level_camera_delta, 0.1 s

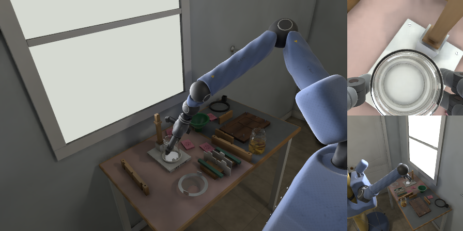R -63 779 964, -39 91 15, 34 -1 94, 79, tips 0 -52 176, 15 50 178, -15 49 178. Base. Camera 880, -4 53 85, 100 7 0

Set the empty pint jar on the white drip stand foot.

R506490498500500500505t500497500i500504500m500504500 B500500500
